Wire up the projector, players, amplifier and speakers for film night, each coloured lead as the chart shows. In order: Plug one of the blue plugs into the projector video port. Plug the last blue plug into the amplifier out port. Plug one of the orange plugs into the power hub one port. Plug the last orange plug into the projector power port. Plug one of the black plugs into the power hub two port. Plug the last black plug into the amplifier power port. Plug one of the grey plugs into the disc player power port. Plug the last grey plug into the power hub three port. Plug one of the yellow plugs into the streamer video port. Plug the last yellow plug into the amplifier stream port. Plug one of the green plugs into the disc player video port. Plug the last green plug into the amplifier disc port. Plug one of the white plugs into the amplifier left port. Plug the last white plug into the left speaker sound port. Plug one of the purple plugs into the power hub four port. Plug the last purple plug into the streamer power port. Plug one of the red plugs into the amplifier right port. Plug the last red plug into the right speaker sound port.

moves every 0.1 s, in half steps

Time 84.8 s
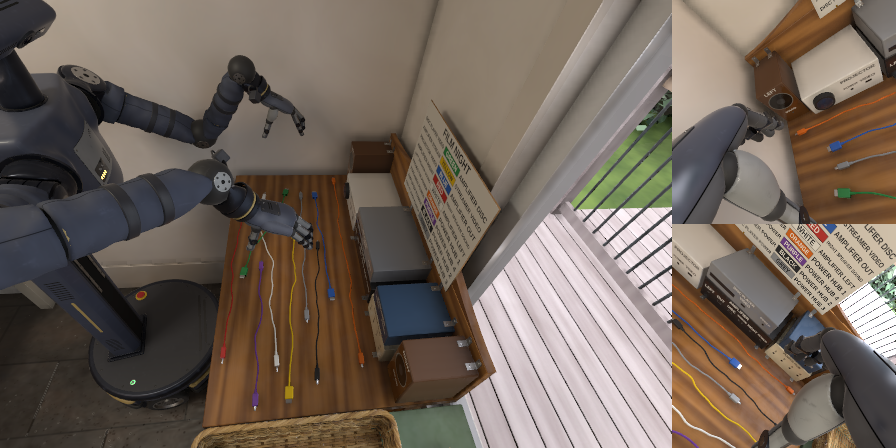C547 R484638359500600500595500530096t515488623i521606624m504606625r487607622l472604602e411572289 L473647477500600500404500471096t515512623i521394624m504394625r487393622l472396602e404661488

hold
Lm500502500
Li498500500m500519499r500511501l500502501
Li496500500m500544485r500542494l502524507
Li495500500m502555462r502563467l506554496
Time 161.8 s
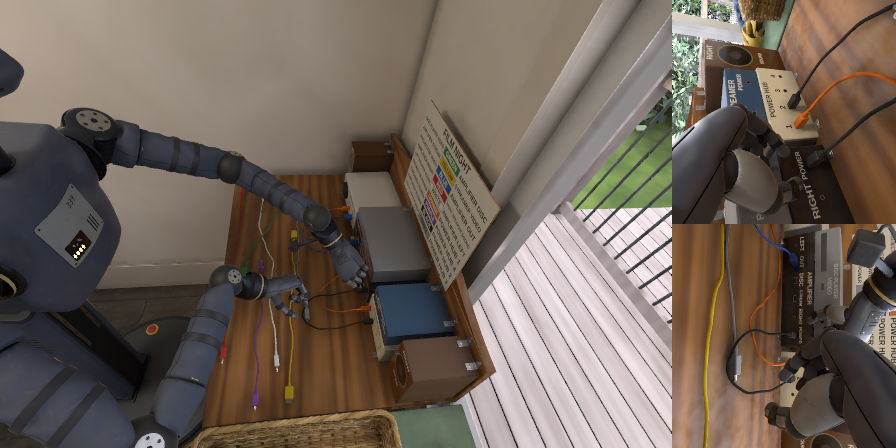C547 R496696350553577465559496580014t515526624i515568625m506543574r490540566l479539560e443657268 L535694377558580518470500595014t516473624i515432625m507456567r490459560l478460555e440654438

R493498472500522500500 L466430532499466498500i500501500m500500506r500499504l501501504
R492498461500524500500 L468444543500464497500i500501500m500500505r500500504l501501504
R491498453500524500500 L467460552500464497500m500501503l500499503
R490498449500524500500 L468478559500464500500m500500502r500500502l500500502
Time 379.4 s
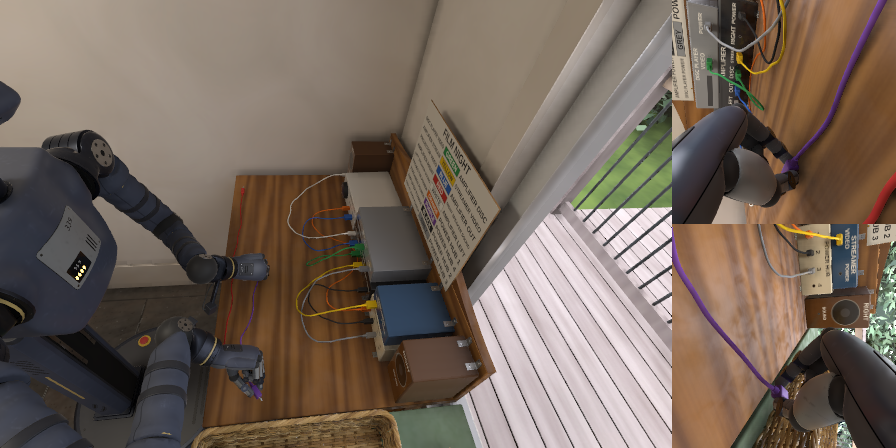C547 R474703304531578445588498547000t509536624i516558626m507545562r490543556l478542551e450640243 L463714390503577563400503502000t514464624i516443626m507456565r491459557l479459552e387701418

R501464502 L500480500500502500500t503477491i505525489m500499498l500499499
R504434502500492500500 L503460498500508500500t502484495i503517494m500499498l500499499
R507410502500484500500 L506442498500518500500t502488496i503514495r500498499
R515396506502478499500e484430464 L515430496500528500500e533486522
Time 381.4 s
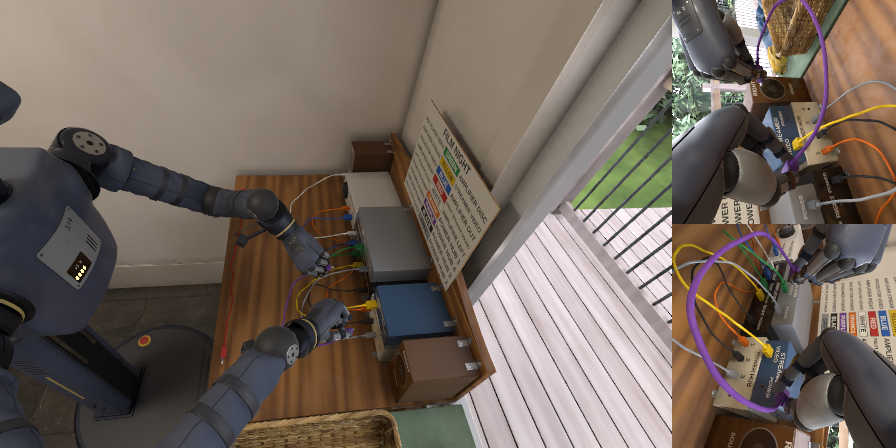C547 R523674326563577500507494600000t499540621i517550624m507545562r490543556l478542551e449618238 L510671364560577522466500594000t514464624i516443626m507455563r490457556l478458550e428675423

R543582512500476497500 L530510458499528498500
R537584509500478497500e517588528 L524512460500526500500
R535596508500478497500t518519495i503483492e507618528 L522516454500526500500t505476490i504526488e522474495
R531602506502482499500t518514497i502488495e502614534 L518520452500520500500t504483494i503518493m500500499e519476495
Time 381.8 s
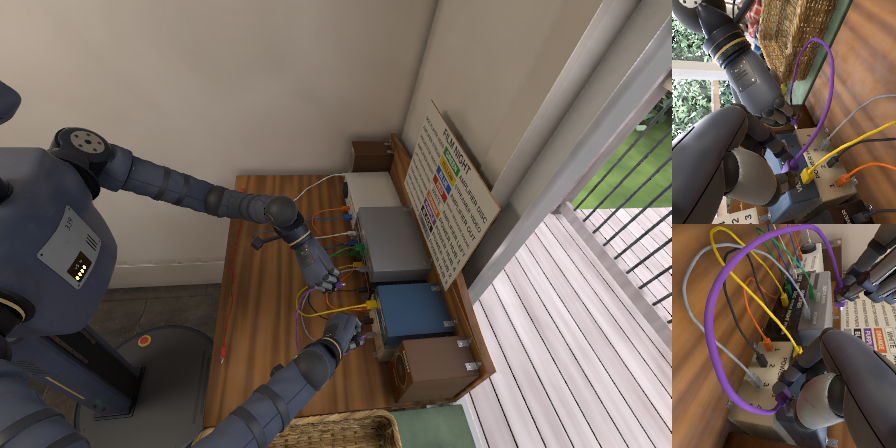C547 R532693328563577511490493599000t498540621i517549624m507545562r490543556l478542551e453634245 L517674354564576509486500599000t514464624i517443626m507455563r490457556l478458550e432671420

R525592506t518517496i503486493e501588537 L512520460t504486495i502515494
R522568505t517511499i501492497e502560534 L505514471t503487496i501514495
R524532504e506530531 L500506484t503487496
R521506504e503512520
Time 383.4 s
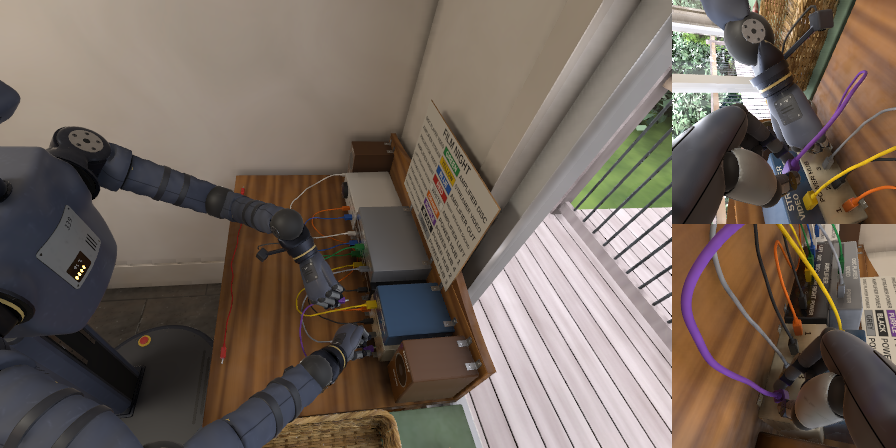C547 R539708330570572503503493600000t502536623i517553625m507545562r490543556l478542551e459632257 L518677348564576507489500599001t515465624i517443626m507455562r490457556l478458550e434670417

R502502496t508518495i502484493
Rt509513497i501489495
Rt512512498
R498500501t517513498i502491497
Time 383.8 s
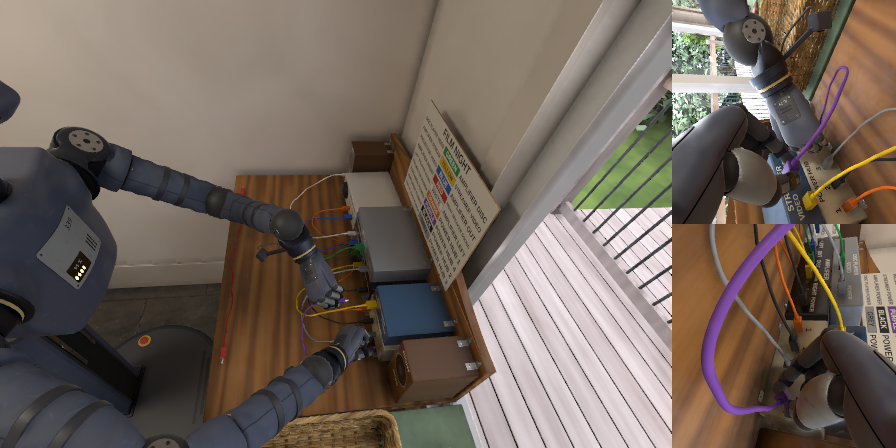C547 R540708329569572502504493600000t499538622i518550624m507545562r490543556l478542551e459631257 L518677347564576507489500599001t515465624i517443626m507455562r490457556l478458550e434670417

hold
hold
hold
Rt511514497i501486494
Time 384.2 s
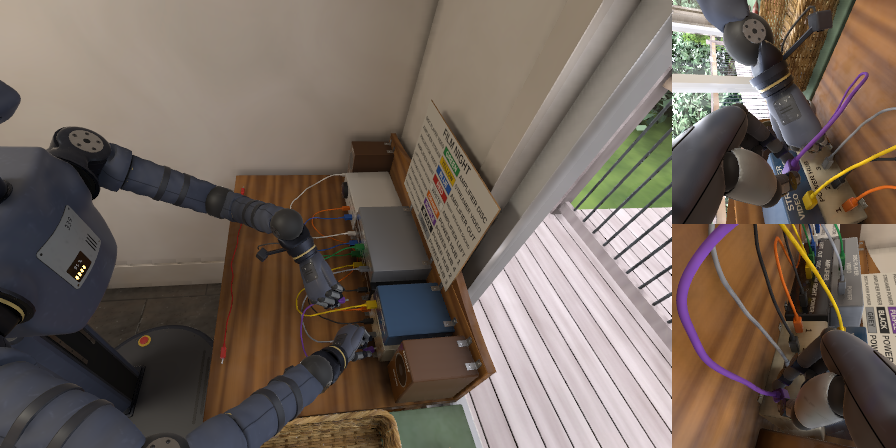C547 R539708329569572502504493600000t504537623i518553626m507545562r490543556l478542551e459631257 L518677348564576507489500599001t515465624i517443626m507455562r490457556l478458550e434670417

hold
hold
hold
Rt509515496i500488495
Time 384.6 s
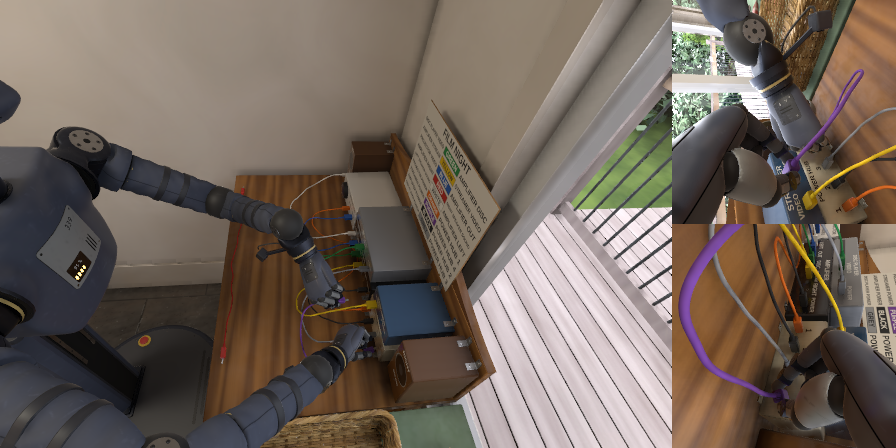C547 R539708330569572502504493600000t503536624i518552626m507545562r490543556l478542551e459631257 L518677348564576507489500599001t515465624i517443626m507455562r490457556l478458550e434670417

R491502507501498502500e494522489
R483504511502500503500e476564470
R482504497500506503500i503486494e463590460
R479502483497516502500t509516496e459586464
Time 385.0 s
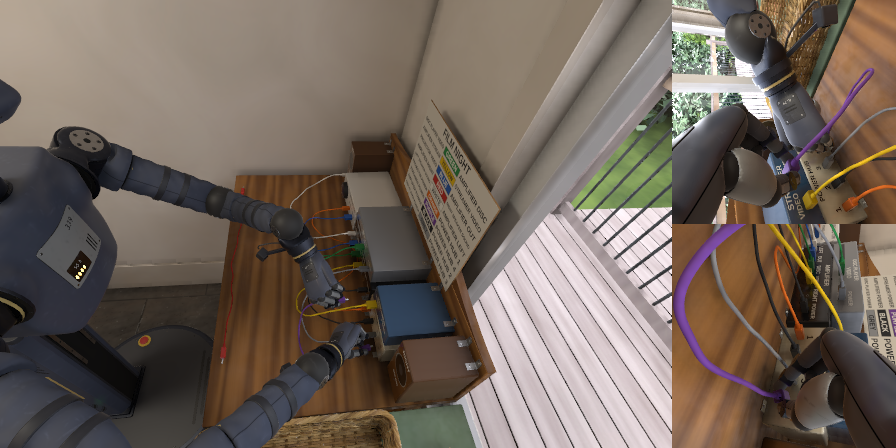C547 R537709331568574502505493600000t503535624i517552625m507545562r490543556l478542551e455642252 L518677348564576507489500599001t515465624i517443626m507455562r490457556l478458550e434670417

R472504487495522504500t509520494i503483492e466568476
R467506493494526505500t508515496i500489495e470558488
R468512495495526507500t510514497i500490496
R473518496495526507500
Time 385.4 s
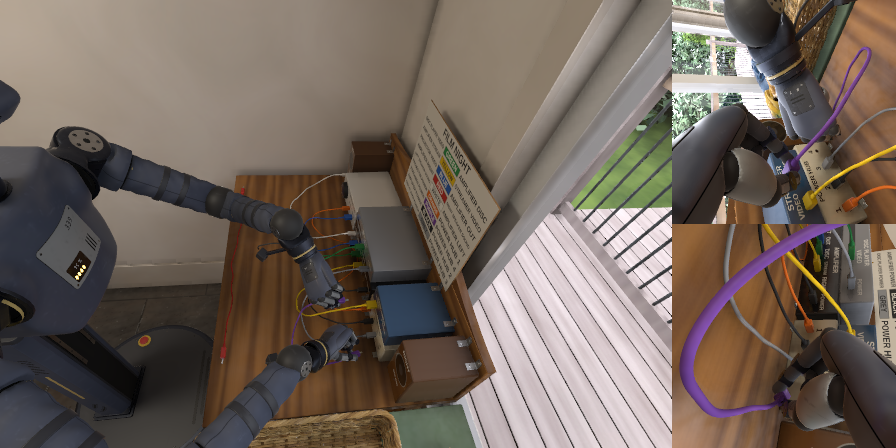C547 R530711328563576487523497597000t500537623i517550624m507545562r490543556l478542551e448655249 L518677348564576507489500599001t515465624i517443626m507455562r490457556l478458550e434670417

R482520497495522507500i502490496 L500500500
R489516499498514504500
R496510501498506501500
hold
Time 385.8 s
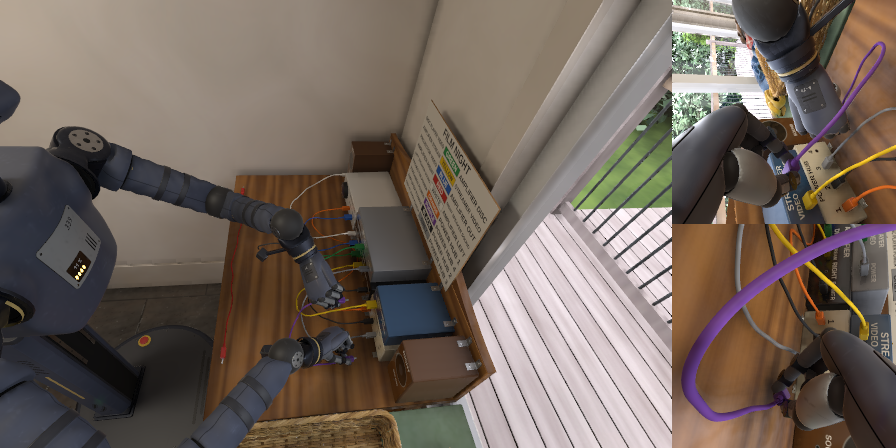C547 R527714327559578479534500594000t500537623i518550625m507545562r490543556l478542551e446660250 L518677348564576507489500599001t515465624i517443626m507455562r490457556l478458550e434670417

Rt511515497i501488495
Rt512518495i502485493
R500504500500500500500t513521494i503483492
R500502500t513524492i504481490
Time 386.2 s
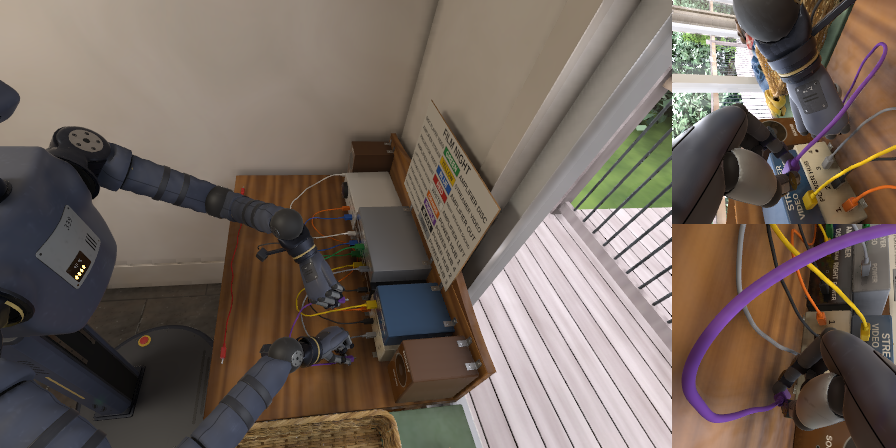C547 R527714327559578479534500594000t499538622i517549624m507545562r490543556l478542551e446660250 L518677348564576507489500599001t515465624i517443626m507455562r490457556l478458550e434670417

R499502498t514526491i504478488
Rt519526491i504479489
Rt520517496i502487494
Rt520510500i501495498
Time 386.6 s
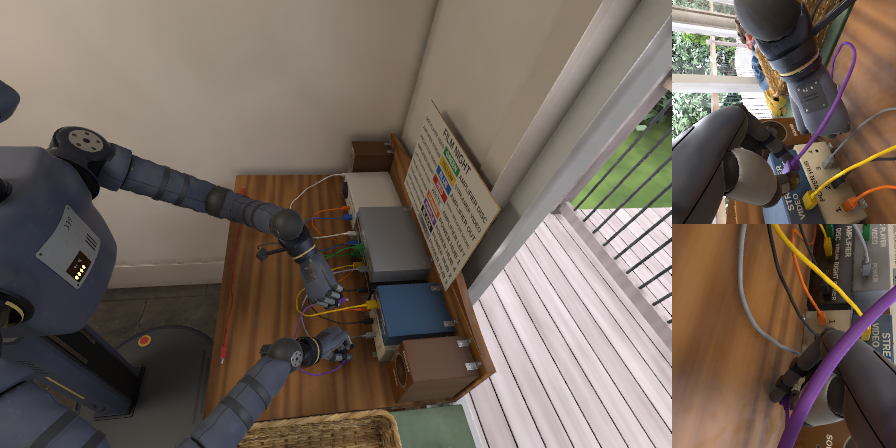C547 R527714327559578479534500594000t499553617i520534618m507546562r490543556l478542551e446660250 L518677348564576507489500599001t515465624i517443626m507455562r490457556l478458550e434670417

Rt517504501i500501501
Rt514505499i500502501
Rt514508498i501499500
Rt513509497i500498499
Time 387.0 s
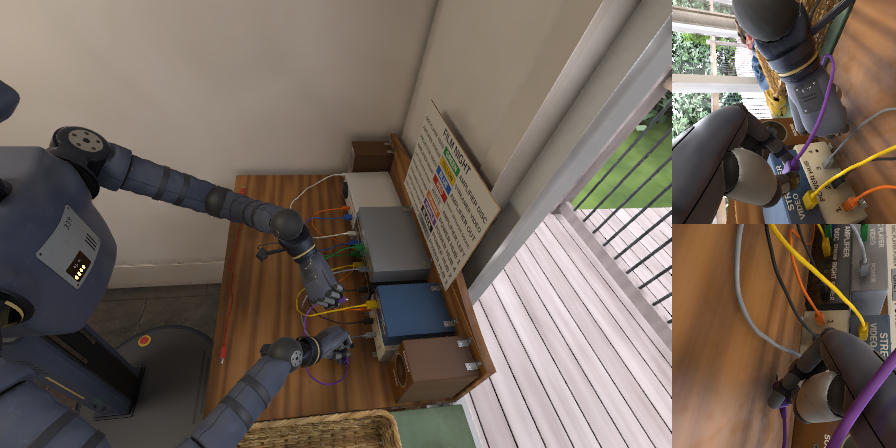C547 R527713327560577479534499594000t505555617i520531616m507546562r490543556l478542551e446660250 L518677348564576507489500599001t515465624i517443626m507455562r490457556l478458550e434670417

hold
Rt511508497i500499499
hold
hold
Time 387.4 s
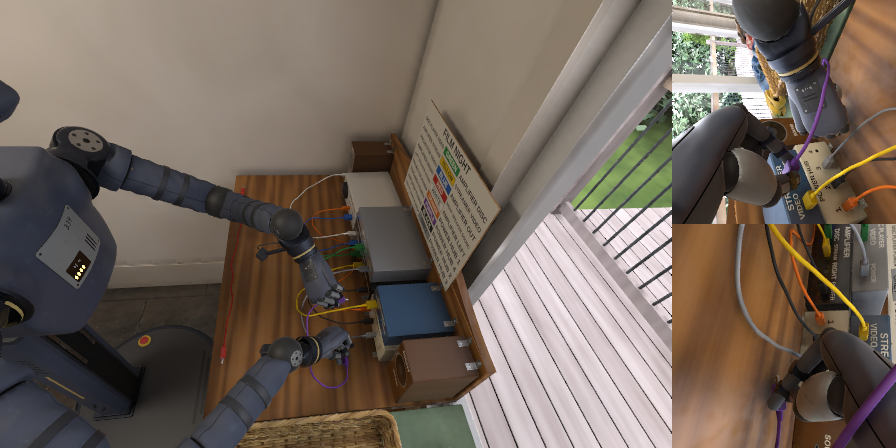C547 R527714327559578479534500594000t508557616i521530615m507547562r490543556l478542551e446660250 L518677348564576507489500599001t515465624i517443626m507455562r490457556l478458550e434670417

hold
hold
hold
hold
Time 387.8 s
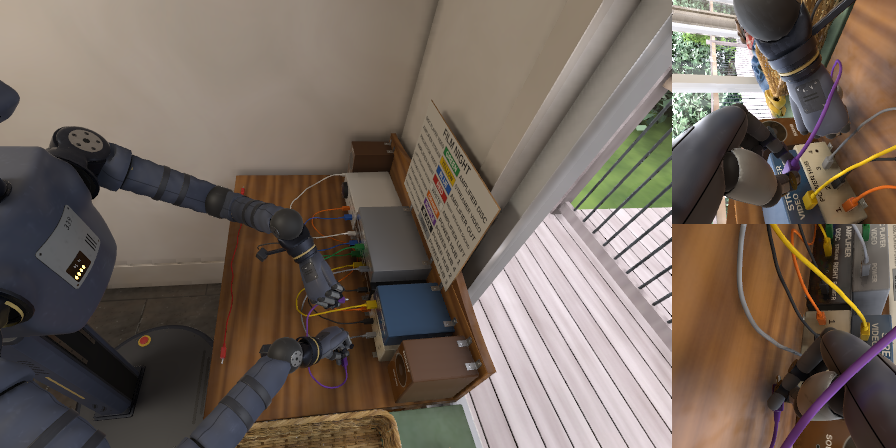C547 R527714327559578479534500594000t509557616i521530615m507547562r490543556l478542551e446660250 L518677348564576507489500599001t515465624i517443626m507455562r490457556l478458550e434670417

Rt508506498
Rt507504499i500502501m500499501r500500501l500500501
Rt507491504i498515507m500500502r500499502l501498502
Rt504476507i495531510m500495507r500499505l500499504
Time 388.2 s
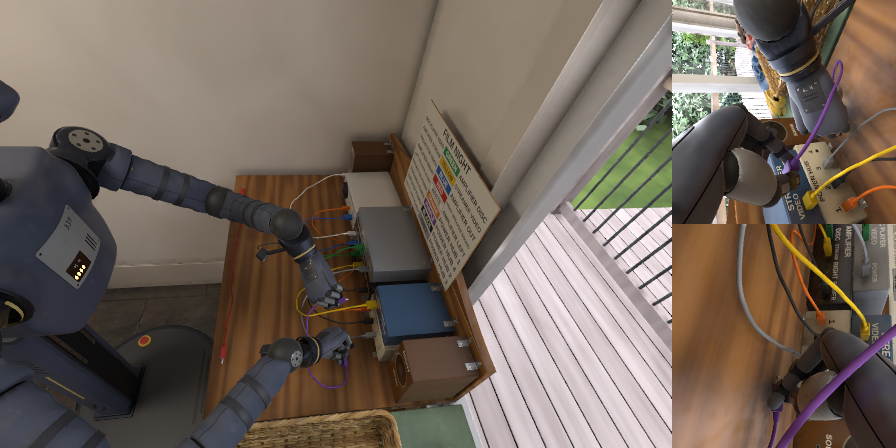C547 R527714327559578479534500594000t509556617i520531615m507547563r490543557l478541551e446660250 L518677348564576507489500599001t515465624i517443626m507455562r490457556l478458550e434670417

Rt504470507i495533509m500498507r500498505l500498505
Rt506468507i494539510m500499505l500499504
Rt510471505i494541509m500500506r500500502
Rt513477504i496535505m500500502r500500502l501500502
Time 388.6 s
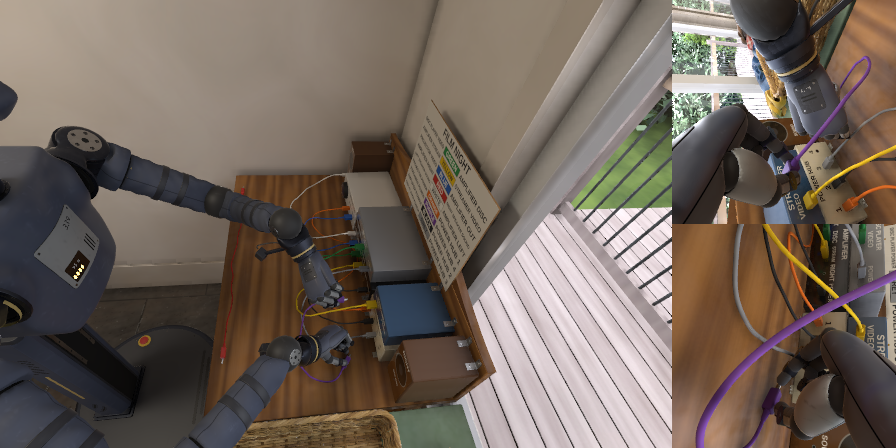C547 R527712327560577479534499594014t506527623i515570626m507544571r490541562l478539556e446659250 L518676348564576507489500599001t515465624i517443626m507455562r490457556l478458550e434670417

Rt516485502i500504500m499500502r500500502
Rt515492501i501491500m499500502r500500502l501500502
Rt514496501i501488500m500500502r500500502
Rt509501501l500500502
